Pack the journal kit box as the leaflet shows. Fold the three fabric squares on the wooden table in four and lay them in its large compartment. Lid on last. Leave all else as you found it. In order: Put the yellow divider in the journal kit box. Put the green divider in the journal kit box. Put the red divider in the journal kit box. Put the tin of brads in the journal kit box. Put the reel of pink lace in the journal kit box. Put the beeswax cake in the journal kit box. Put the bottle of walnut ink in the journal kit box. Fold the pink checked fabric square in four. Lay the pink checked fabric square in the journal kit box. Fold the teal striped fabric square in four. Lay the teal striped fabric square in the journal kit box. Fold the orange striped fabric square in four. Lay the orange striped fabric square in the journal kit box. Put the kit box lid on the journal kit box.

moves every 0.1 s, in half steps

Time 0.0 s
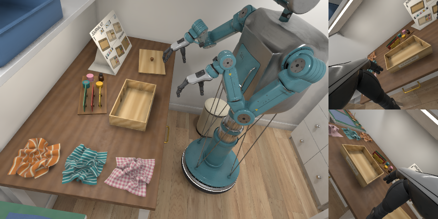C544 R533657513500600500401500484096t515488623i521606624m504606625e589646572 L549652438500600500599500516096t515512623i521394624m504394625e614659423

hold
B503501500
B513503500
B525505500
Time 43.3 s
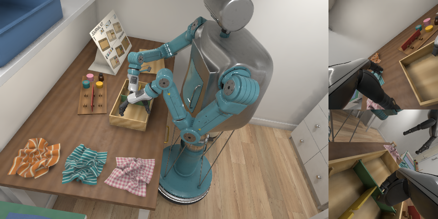C544 R478701472487599503505503400007t514535625i520557625m503555624e526661548 L488669415501600500599499516096t515512623i521394624m504394625e553675401

Rt501495499i501506500m500509500
Rt501497500m501507501
hold
hold
R500498500
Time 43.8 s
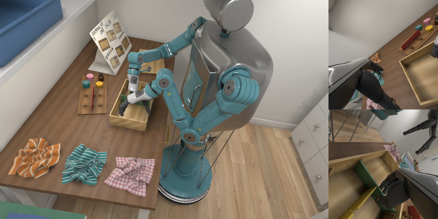C544 R478701472487599503505503400018t515530624i521563625m504563625e526661548 L488669415501600500599499516096t515512623i521394624m504394625e553675401

R500492500
R500484500
R500468500
R499454499
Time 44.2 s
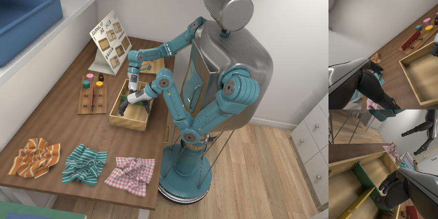C544 R478697472487599503505503400018t515530625i521563625m504563625e524660548 L488669415501600500599499516096t515512623i521394624m504394625e553675401

R494448500500504500500
R489450501500510500500
R477466501499520499500
R469486502497528497500
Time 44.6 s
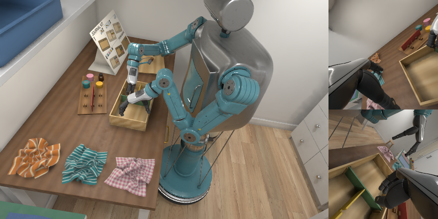C544 R475687472487599503497503400018t515530625i521563625m504563625e521658548 L488669415501600500599499516096t515512623i521394624m504394625e553675401

R463496502497530497500
R460498502497532497500
R460498502499532499500
R462500503499532499500
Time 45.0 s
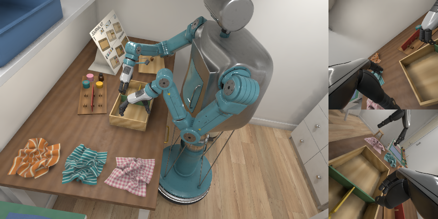C544 R467687473491599504474501403018t515530625i521563625m504563625e520659546 L488669415501600500599499516096t515512623i521394624m504394625e553675401

R463500502497532500500
R463500502497532500500
R463498502499532499500
R463498502497532497500
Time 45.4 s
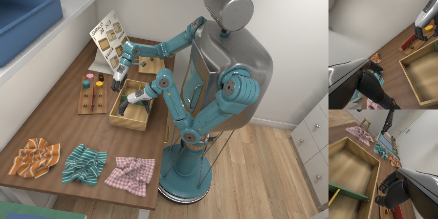C544 R459687473493600504452500412018t515530625i521563625m504563625e519660543 L488669415501600500599499516096t515512623i521394624m504394625e553675401

R462500503497532497500
R462500503497532500500
R460498502497532500500
R462498500499532499500
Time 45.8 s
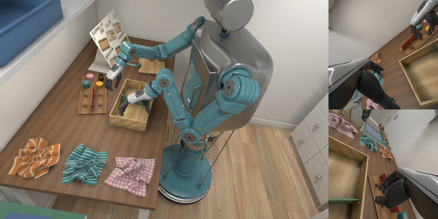C544 R451687474495600503432499426018t515530625i521563625m504563625e517661538 L488669415501600500599499516096t515512623i521394624m504394625e553675401

R463498502499530499500
R465500503499530499500
R462500503497532500500
R463500502497532500500
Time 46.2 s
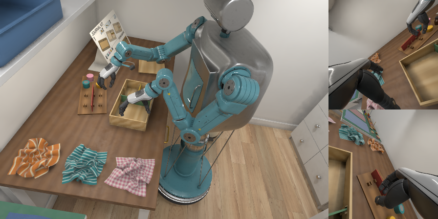C544 R443686474497600503417499444018t515530625i521563625m504563625e515661533 L488669415501600500599499516096t515512623i521394624m504394625e553675401

R463498502499532499500
R462498503499532499500
R462498503499532499500
R462500503499530499500
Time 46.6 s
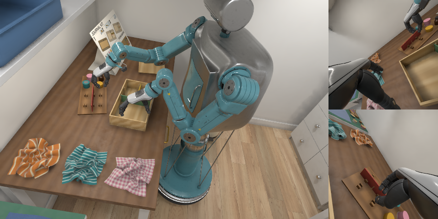C544 R435686475499600502406500465018t515530625i521563625m504563625e511661526 L488669415501600500599499516096t515512623i521394624m504394625e553675401

R460508499497526500500
R459518498497522500500
R460526496
R464530495500504500500
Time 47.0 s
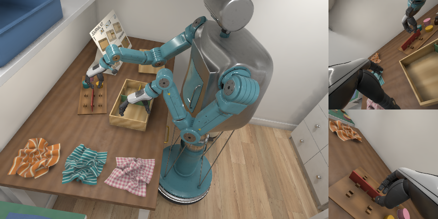C544 R427689475500600500402500480018t515530625i521563625m504563625e508659520 L488669415501600500599499516096t515512623i521394624m504394625e553675401

R474526496
R483518498
hold
hold
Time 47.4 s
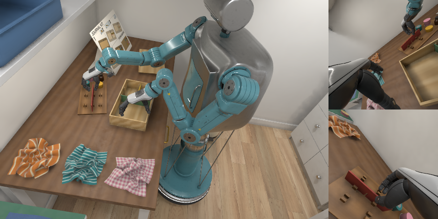C544 R422693474500600500402500480018t515530625i521563625m504563625e506658518 L488669415501600500599499516096t515512623i521394624m504394625e553675401

hold
hold
R500502500
hold
R500504500
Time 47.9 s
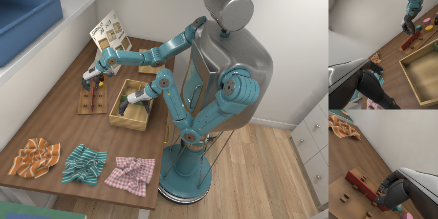C544 R423694474500600500402500480018t515530625i521563625m504563625e506658518 L488669415501600500599499516096t515512623i521394624m504394625e553675401

R500506500
R500510500
R500510500
R500510500
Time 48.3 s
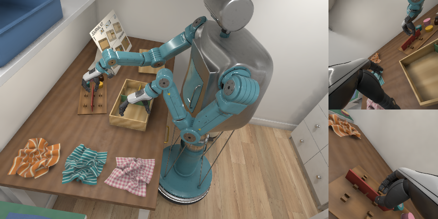C544 R423695474500600500402500480018t515530625i521563625m504563625e507659518 L488669415501600500599499516096t515512623i521394624m504394625e553675401

R499510499
R499512499
R500512500
R501512501
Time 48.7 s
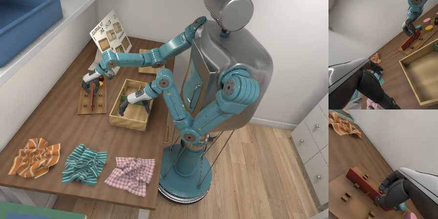C544 R422698474500600500402500480018t515530625i521563625m504563625e507659517 L488669415501600500599499516096t515512623i521394624m504394625e553675401

R500512500
R500510500
R500508500
R500506500
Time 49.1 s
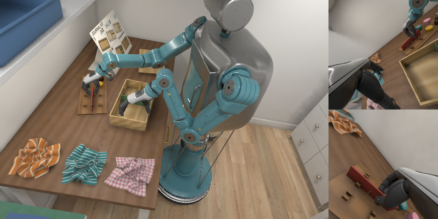C544 R422700474500600500402500480018t515530625i521563625m504563625e508659517 L488669415501600500599499516096t515512623i521394624m504394625e553675401

R500504500
R500502500
R500502500
hold
hold
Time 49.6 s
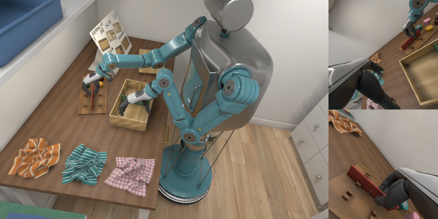C544 R422701474500600500402500480018t515530625i521563625m504563625e508660517 L488669415501600500599499516096t515512623i521394624m504394625e553675401

Rt500503500i500499500m500498500
Rt500506500i500496500m500495500
Rt500506500
Rt500505500i500496500m500495500
Rt500505500i500496500m500495500
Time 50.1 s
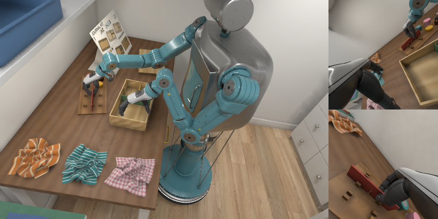C544 R422701474500600500402500480007t515536625i521559625m504558625e508660517 L488669415501600500599499516096t515512623i521394624m504394625e553675401

Rt500505500i500496500m500495500
Rt500505500i500496500m500495500
Rt500500499i500495500m500499499
Rt500500499i500495500
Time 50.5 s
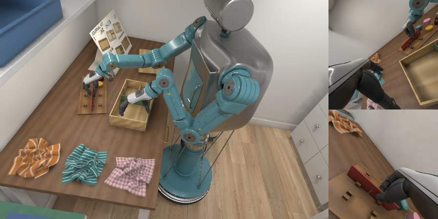C544 R422700474500600500402500480001t515538625i521555626m504555626e508660517 L488669415501600500599499516096t515512623i521394624m504394625e553675401

Rt501511496i500496498m501496498
Rt502521493i499492496m501493498
Rt503528489i499488494m501491497
Rt503525490i499486494m500491496
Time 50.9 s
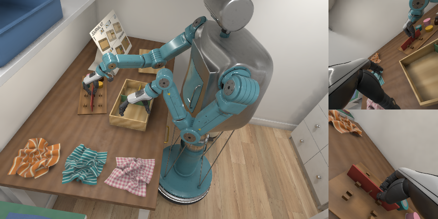C544 R422701474500600500402500480000t515541624i521554625m505554626e508660517 L488669415501600500599499516096t515512623i521394624m504394625e553675401

Ri499486493m500490495
Rt502523490
hold
hold
R500494500
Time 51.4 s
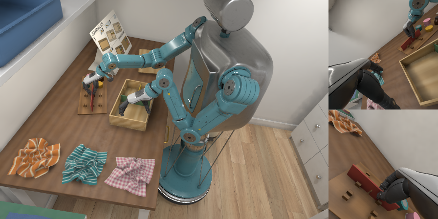C544 R422701474500600500402500480000t515541624i521554625m504554626e508660517 L488669415501600500599499516096t515512623i521394624m504394625e553675401

R500484500
R500470500
R500456500
R500442500
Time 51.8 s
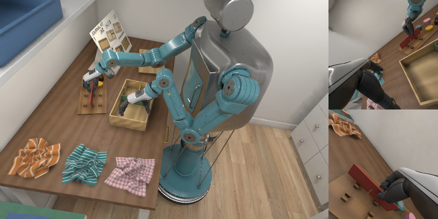C544 R422695474500600500402500480000t515541624i521554625m504554626e507659518 L488669415501600500599499516096t515512623i521394624m504394625e553675401

R503434500
R511442502500494500500
R520456505500488500500
R527474509500480500500m501489494
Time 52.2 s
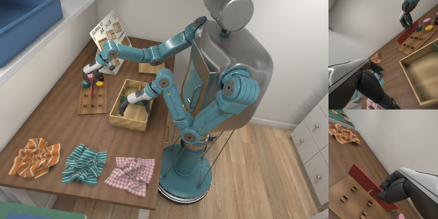C544 R425683475500600500403500476000t515541624i521554625m504554626e505657520 L488669415501600500599499516096t515512623i521394624m504394625e553675401

R537490509500474500500
R542498511500474500500
R542500511501474499500
R540502512501472499500
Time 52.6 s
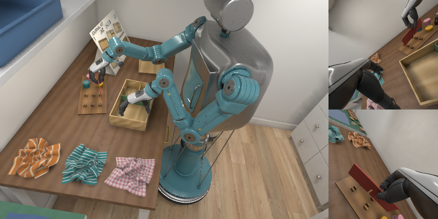C544 R433681477499600500409500458000t515541624i521554625m504554625e509659527 L488669415502600500599499516096t515512623i521394624m504394625e553675401

R540502512500472500500
R542500511499472499500
R542500511500472497500
R542500511500474500500
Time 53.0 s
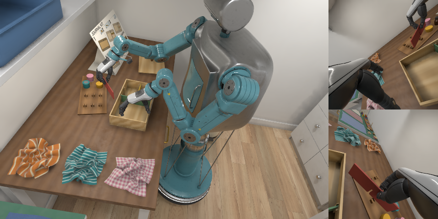C544 R442681479499600500420500440000t515541624i521554625m504554625e513660535 L488669415501600500599499516096t515512623i521394624m504394625e553675401

R542500511500474500500
R542500511499472499500
R542500511500472497500
R540500512501474499500
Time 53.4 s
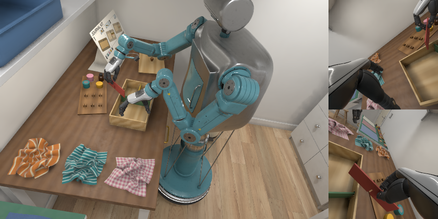C544 R451681481499600500434500425000t515541624i521554625m504554625e518660542 L488669415501600500599499516096t515512623i521394624m504394625e553675401

R540500512500474500500
R542500511500472500500
R542500511499472499500
R542500511500474497500
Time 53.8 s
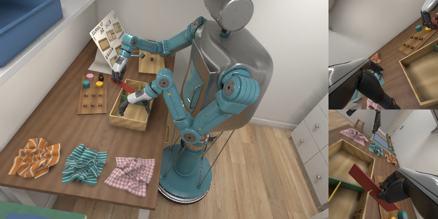C544 R460681484499600500450499413000t515541624i521554625m504554625e522658548 L488669415501600500599499516096t515512623i521394624m504394625e553675401

R542500511501474499500
R542500511500472500500
R542502513500472500500
R540500512500472500500
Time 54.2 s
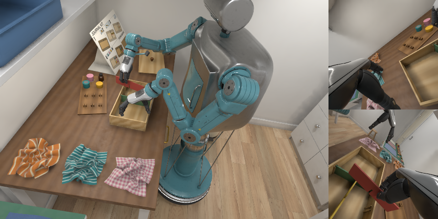C544 R469681486499600500468500405000t515541624i521554625m504554625e525657553 L488669415501600500599499516096t515512623i521394624m504394625e553675401

R542500511501474499500
R540500509500474497500
R539500511500476497500
R530502508500480500500
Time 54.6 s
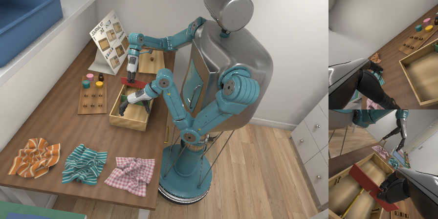C544 R478681488500600500487500401000t515541624i521554625m504554625e528655557 L488669415502600500599499516096t515512623i521394624m504394625e553675401

R522508506500484500500
R513512504i499486494m501488493
R504514501
hold
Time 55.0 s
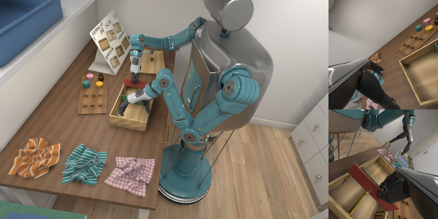C544 R481684489499600500494500400000t516541625i523554625m504553625e530655559 L488669415501600500599499516096t515512623i521394624m504394625e553675401

hold
R500500500
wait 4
R499502501499502501500
R499504501496502502500
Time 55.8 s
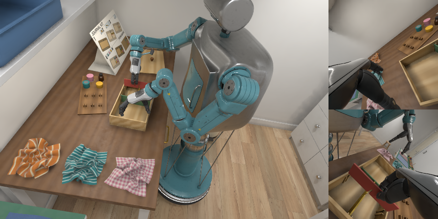C544 R480684489499600499493499400000t516541625i523554625m504553625e530655559 L488669415501600500599499516096t515512623i521394624m504394625e553675401

R499504501496502502500
hold
R499500499499502501500
R499502499
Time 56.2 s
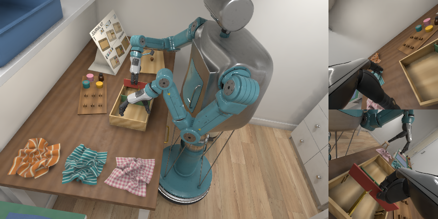C544 R480685489498600497492497400000t516541625i523554625m504553625e531655559 L488669415501600500599499516096t515512623i521394624m504394625e553675401

R500502500499500501500t502523491i497486494
hold
hold
hold
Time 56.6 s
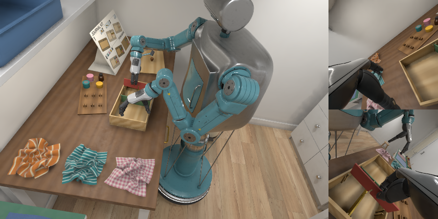C544 R480685489497600497492497400000t516541625i522555625m504553625e532656559 L488669415501600500599499516096t515512623i521394624m504394625e553675401

hold
hold
R500500500501498499500
hold
hold
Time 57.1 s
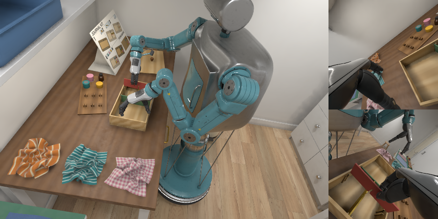C544 R480685489498600498493497400000t516541625i522555625m504553625e531655559 L488669415501600500599499516096t515512623i521394624m504394625e553675401

hold
R500502500
R499504499
R500506500
R500508500
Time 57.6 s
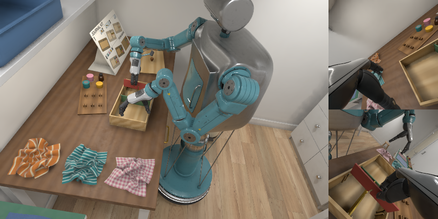C544 R480686489498600497493497400000t516541625i522555625m504553625e532656559 L488669415501600500599499516096t515512623i521394624m504394625e553675401

R500508500
R500508500
R499508501
R499510501
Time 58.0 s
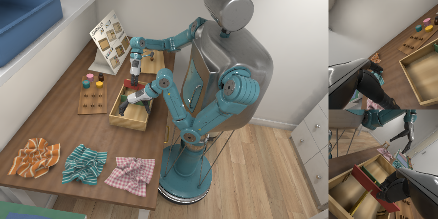C544 R480687489498600497493497400000t516541625i522555625m504553624e532656559 L488669415501600500599499516096t515512623i521394624m504394625e554675401

R497510500
R499510499
R499500501
hold
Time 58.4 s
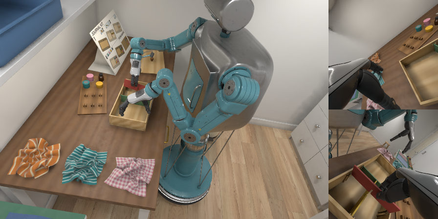C544 R480688489498600498493497400000t516541625i522554625m505552624e532656559 L488669415501600500599499516096t515512623i521394624m504394625e554675401

hold
hold
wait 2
R499498499
R499496499
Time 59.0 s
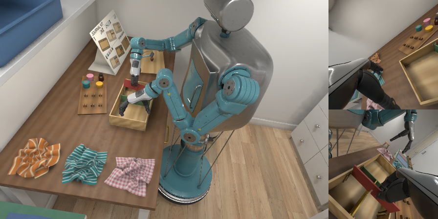C544 R480688489498600498493497400000t516541625i522554625m505552624e532656559 L488669415501600500599499516096t515512623i521394624m504394625e553675401

R500494500
R500494500
R500492500
R500490500t501523490m500490495
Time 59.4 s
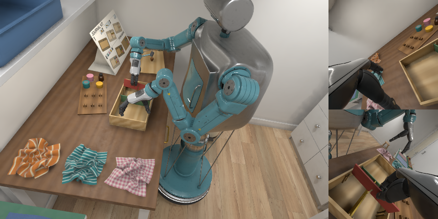C544 R480686489498600498493497400000t516540625i522554625m504552624e532656559 L488669415501600500599499516096t515512623i521394624m504394625e553675401

R501490501
R503492500
R500496500501498499500
R499498499503498497500
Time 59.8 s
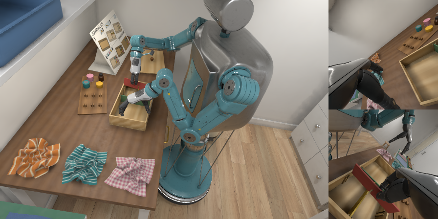C544 R480685489498600498494498400000t516540625i521554625m503552624e531655559 L488669415501600500599499516096t515512623i521394624m504394625e553675401

R499500499504496496500
R497502500504496496500
R497502500504496496500
R499502499504496496500
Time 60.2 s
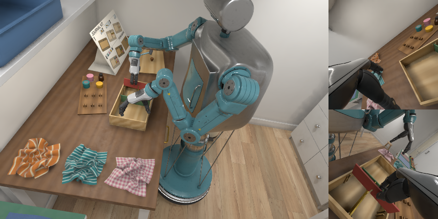C544 R480685489501600501496501400000t516540625i521554625m503552624e528655558 L488669415501600500599499516096t515512623i521394624m504394625e553675401

R499502499504496496500
R499502499504496498500
R499502499504496498500
R499502501504496496500t500523490
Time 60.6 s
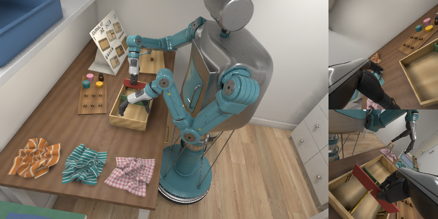C544 R480685489504600504499504400000t516540625i521554625m503552624e526655556 L488669415501600500599499516096t515512623i521394624m504394625e553675401

R497502500
R500502500503498497500
hold
hold
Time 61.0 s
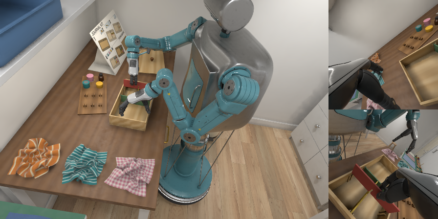C544 R480686489506600506501506400000t516540625i521554625m503552624e525655555 L488669415501600500599499516096t515512623i521394624m504394625e553675401

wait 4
R500500500499500501500
hold
R501502501500500503500
R501502501500500503500
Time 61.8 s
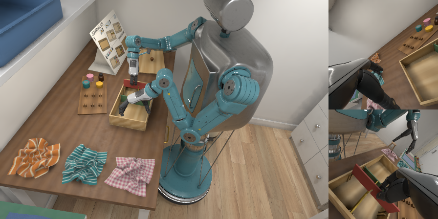C544 R480686489504600505501505400000t516540625i521554625m503552624e525655556 L488669415501600500599499516096t515512623i521394624m504394625e553675401

hold
R500500500499500501500
R501502501497498503500
hold
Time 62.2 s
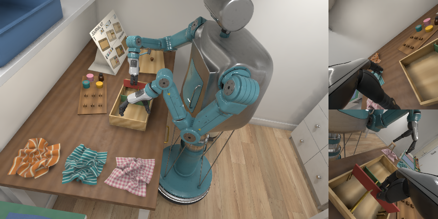C544 R480686489503600504502504400000t516540625i521554625m503552624e526655556 L488669415501600500599499516096t515512623i521394624m504394625e553675401

R500502500500500500500
R499504499
hold
R500504500
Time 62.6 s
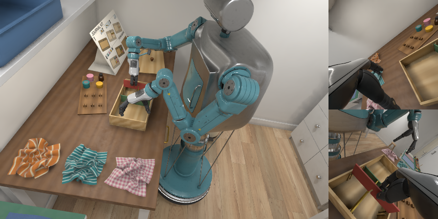C544 R480687489503600504501504400000t516540625i521554625m503552624e526655556 L488669415501600500599499516096t515512623i521394624m504394625e553675401

Rt499523490i498485493
R500502500500500497500
R500502500
R500502500500500500500
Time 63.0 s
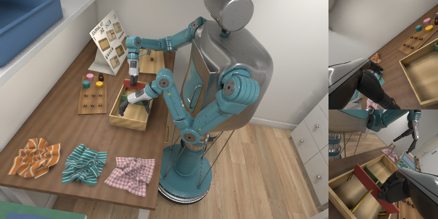C544 R480687489504600504501504400000t515540625i518554625m503552624e526655556 L488669415501600500599499516096t515512623i521394624m504394625e553675401

hold
hold
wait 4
R500500500500498500500
hold
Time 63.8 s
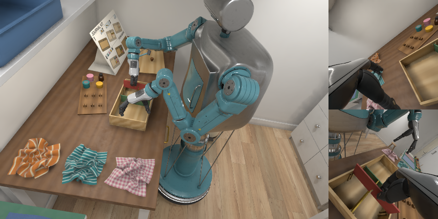C544 R480687489504600504502504400000t514540625i518554625m503552624e526655556 L488669415501600500599499516096t515512623i521394624m504394625e553675401

R500500500501498499500
R500500500503496500500
hold
hold
